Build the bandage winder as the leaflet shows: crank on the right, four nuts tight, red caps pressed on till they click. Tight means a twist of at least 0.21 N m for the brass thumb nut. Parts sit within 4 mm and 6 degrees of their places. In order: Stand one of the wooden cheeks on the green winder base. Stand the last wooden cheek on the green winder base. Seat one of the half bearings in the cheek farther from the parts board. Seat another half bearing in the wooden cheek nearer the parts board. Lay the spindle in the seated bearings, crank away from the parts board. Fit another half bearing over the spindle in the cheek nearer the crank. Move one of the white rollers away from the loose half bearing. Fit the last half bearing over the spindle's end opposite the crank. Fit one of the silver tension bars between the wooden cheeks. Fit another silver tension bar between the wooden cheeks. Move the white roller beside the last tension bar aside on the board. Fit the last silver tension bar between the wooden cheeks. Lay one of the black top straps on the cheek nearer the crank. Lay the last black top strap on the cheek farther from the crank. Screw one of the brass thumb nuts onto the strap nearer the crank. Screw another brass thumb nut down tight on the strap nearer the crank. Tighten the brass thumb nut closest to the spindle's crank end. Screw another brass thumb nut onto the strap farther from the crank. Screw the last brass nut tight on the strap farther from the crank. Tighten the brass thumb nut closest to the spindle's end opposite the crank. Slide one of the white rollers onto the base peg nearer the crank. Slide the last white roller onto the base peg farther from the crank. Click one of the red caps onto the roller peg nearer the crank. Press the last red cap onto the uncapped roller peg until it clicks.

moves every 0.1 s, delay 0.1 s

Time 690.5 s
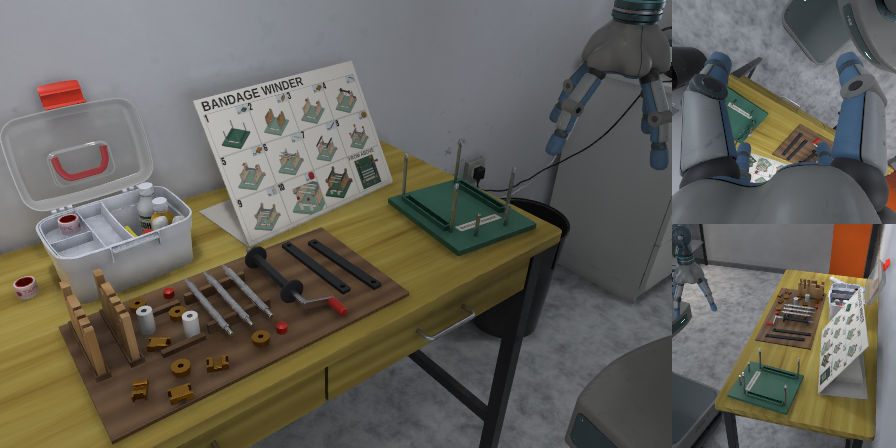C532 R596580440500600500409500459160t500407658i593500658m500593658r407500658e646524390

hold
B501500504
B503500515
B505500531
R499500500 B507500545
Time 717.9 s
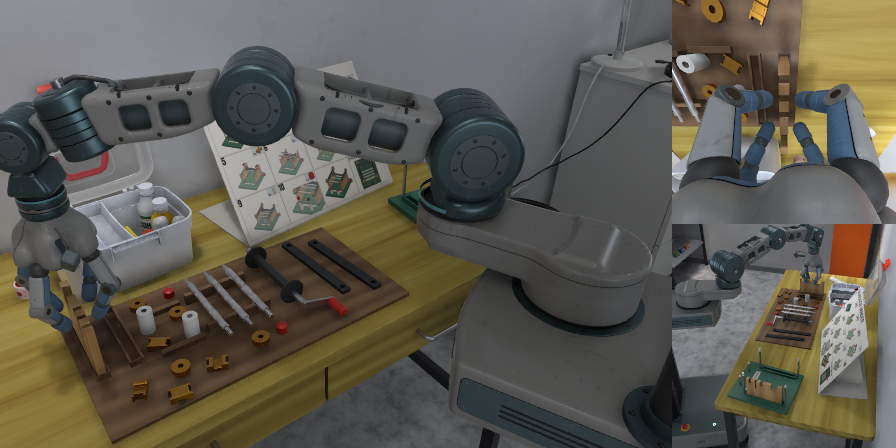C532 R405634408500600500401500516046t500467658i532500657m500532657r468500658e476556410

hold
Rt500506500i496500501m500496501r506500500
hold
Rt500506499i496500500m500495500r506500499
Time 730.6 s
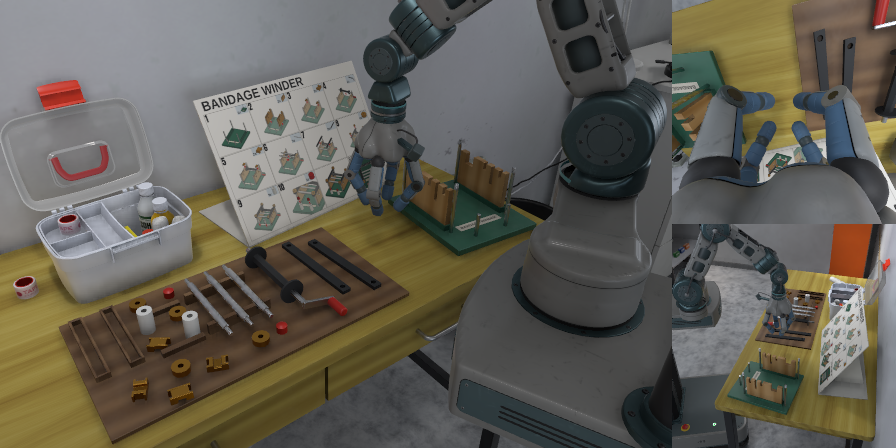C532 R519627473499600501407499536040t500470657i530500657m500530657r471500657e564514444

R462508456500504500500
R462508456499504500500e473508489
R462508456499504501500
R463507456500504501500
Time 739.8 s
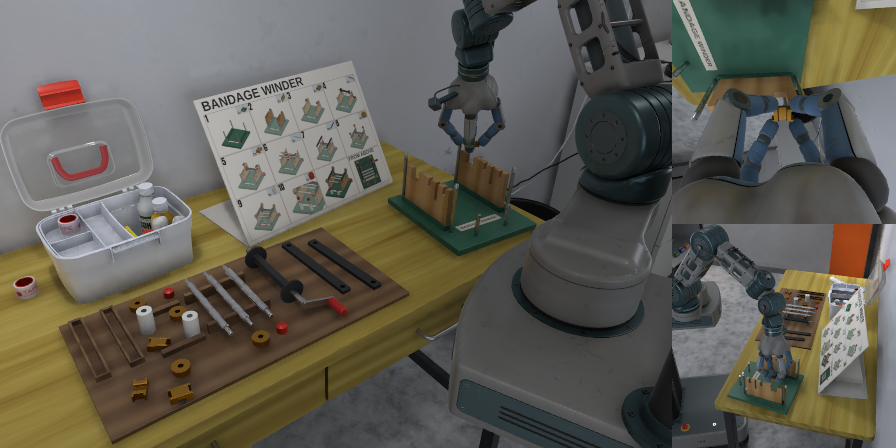C532 R573621534514596524524473593028t500476657i524500657m500523657r476500657e582520460

R500508501499500501500t500504498i496499498r506499497
R500511501i496499498r506499497
R501509500i495499498r506499498
R501506500i495499498r506499498
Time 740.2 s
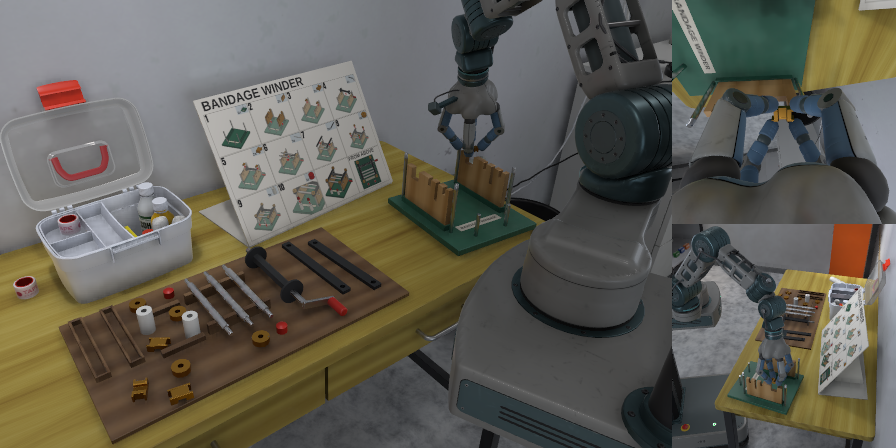C532 R573625534514596523525474593028t500477657i524500657m500523657r476500656e582521462

R502504500i495499498r506499498
R502503501i495499499r506499498
R502502501i495499499r506499498
R502501501i495499499r506499498
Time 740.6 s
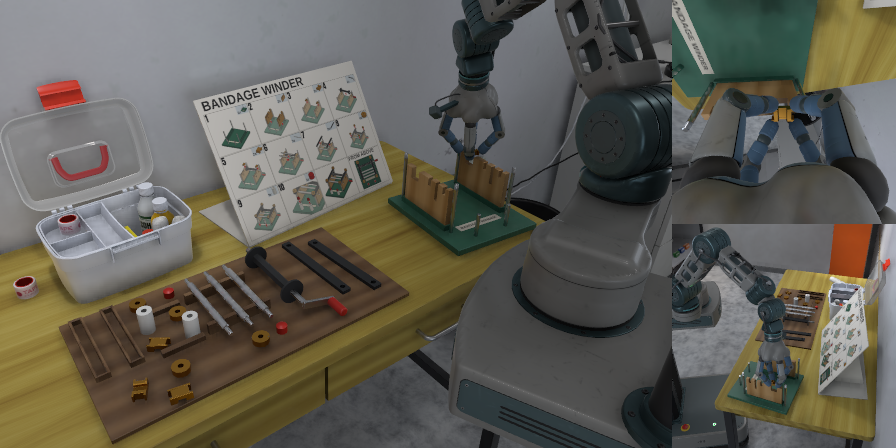C532 R574626534514596523525474593028t500477657i524500657m500523657r476500657e582522463

R503501501i495499498r506499498
R503501500i495499498r506499498
R502501499i495499498r506499498
R501500499499500500500i495499498r506499498
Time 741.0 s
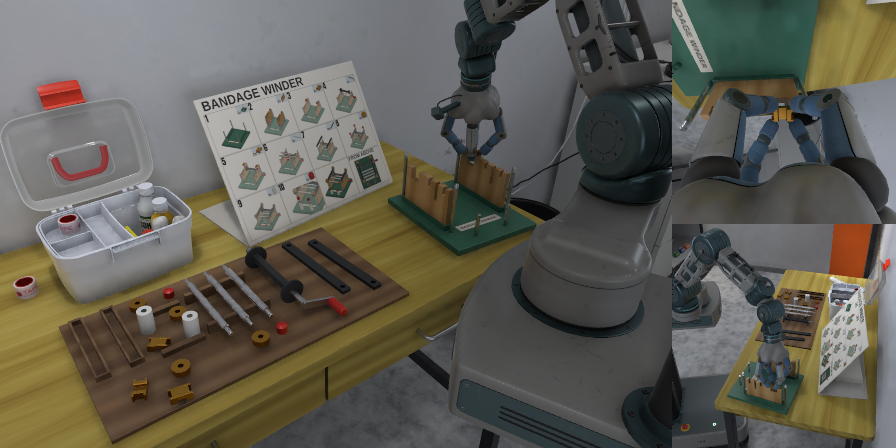C532 R575627535514596523525474593028t500477657i524500657m500523657r476500657e582523463

R500500500496501498500i495499498r506499498
R499501502494501497500i495499498r506499498
R499502502494502496500i495499498r506499498
R499502502494502497500i495499498r506499498
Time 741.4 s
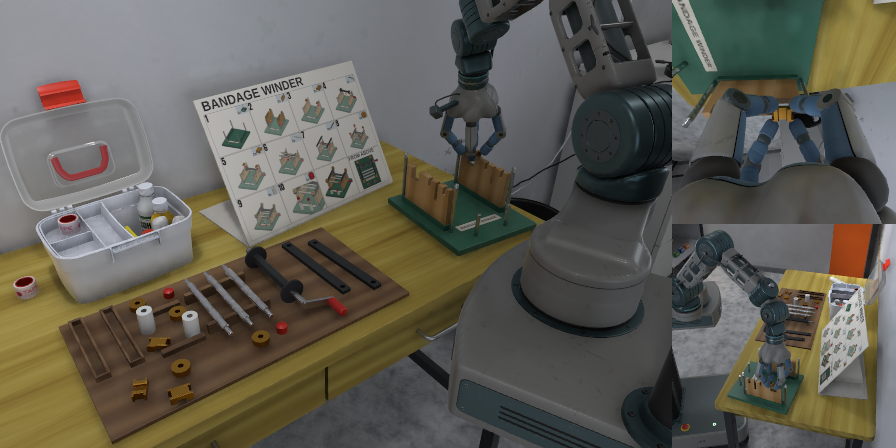C532 R575627535516597518525478594028t500477657i524500657m500523657r476500657e581524466

R499501502495501498500i495499498r506499498
R500501501496501499500i495498498r506499498
Ri495498498r506498498
R500500500500500500500i495498498r506498498
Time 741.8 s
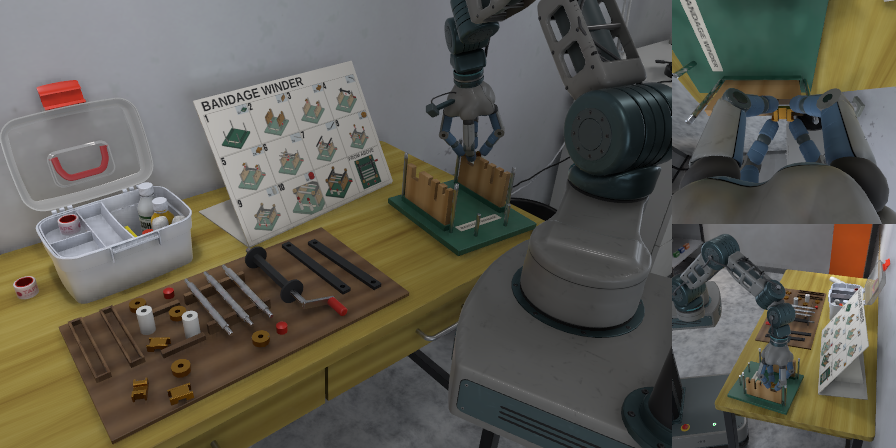C532 R575628535519598510527485595028t500476657i524500657m500523657r475500657e578526470

Ri495498498r506498498
Ri495498498r506498497
R500501501499500501500i495498498r506498497
R500502501498500504500i495498498r506498497
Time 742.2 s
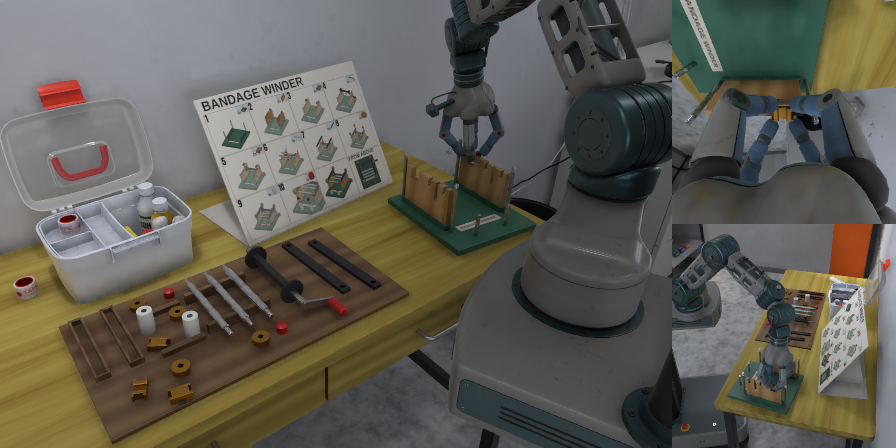C532 R575628535519598510526485595028t500476657i524500657m500523657r476500657e578527470

R501504501497500506500i495498498r506498498
R501505501496500507500i495498498r506498498
R501506501495500508500i494498497m499494498r507498497
R501507501496500508500t500505499i493498497m499493498r509498497
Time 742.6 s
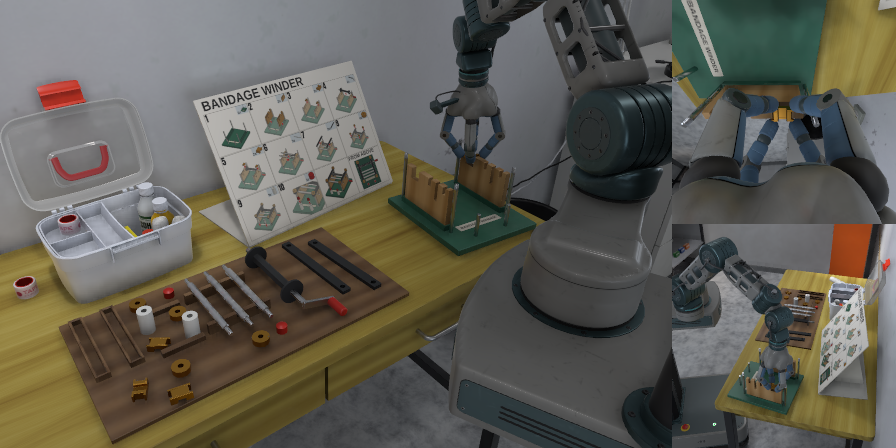C532 R575630535510599505528492596028t500477657i523500657m500524657r475500657e581528471

R502506501497500507500t500505498i493498496m499493497r509498496
R501505500497499506500t500504498i494498497m499495498r508498497
R501504500498500504500t500503498i496498498m499496498r506498497
R501503500499500503500t500503499i496498499m499496499r506498498
